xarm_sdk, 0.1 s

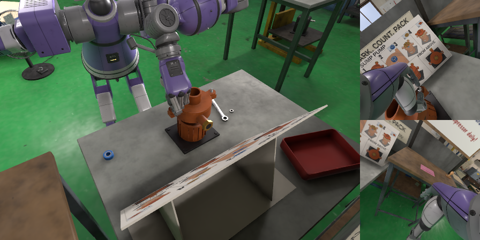R 420 -434 217, 0 0 -100, 100 0 0, 96, tips 15 -12 123, 21 106 124, 4 106 125, -13 107 122. L 536 104 140, -1 1 -100, -100 1 1, 9, tips 17 -30 106, 18 -63 108, 7 -44 65, -10 -41 58. Base. Camera 959 -34 550, -66 24 -71, 36 93 -2
right.set_servo_cartesian([419.7, -433.6, 216.8, 180.0, 0.0, 90.0])
right.set_gripper_position(850)
right.move_thumb(14.9, -12.0, 123.1)
right.move_index(21.1, 105.6, 124.2)
right.move_middle(3.9, 106.3, 125.3)
right.move_ring(-12.6, 106.7, 121.6)
left.set_servo_cartesian([535.5, 104.3, 140.3, 179.6, 0.5, -90.4])
left.set_gripper_position(79)
left.move_thumb(17.3, -29.7, 105.8)
left.move_index(17.7, -63.5, 107.7)
left.move_middle(6.6, -43.8, 65.1)
left.move_ring(-9.8, -41.0, 58.1)
base.move(0.0, 0.0, 0.0)

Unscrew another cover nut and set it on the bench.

right.set_servo_cartesian([419.5, -433.8, 216.9, 180.0, 0.0, 90.0])
left.set_servo_cartesian([537.3, 103.7, 140.4, 179.8, 0.0, -116.7])
left.set_gripper_position(16)
left.move_thumb(17.6, -34.8, 106.5)
left.move_index(18.4, -57.7, 108.1)
left.move_middle(5.7, -43.9, 74.5)
left.move_ring(-9.8, -40.1, 66.5)
base.move(-0.2, 0.0, 0.0)
